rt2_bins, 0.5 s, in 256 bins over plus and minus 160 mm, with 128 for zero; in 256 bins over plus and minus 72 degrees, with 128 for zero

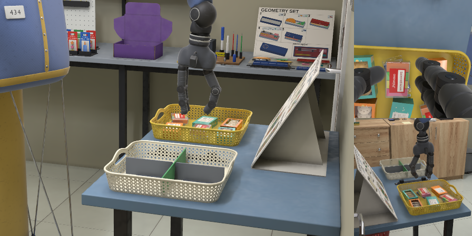R 743 124 115, -9 -6 -99, -91 -41 10, 42, tips 0 -51 177, 15 13 189, -15 14 189. Base. Camera 1756 -1225 532, -60 76 -26, 78 62 2

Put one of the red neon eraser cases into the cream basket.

0 118 144 116 128 129 128 174 128 126 127 128 128 128 128 128 128 128 128 128
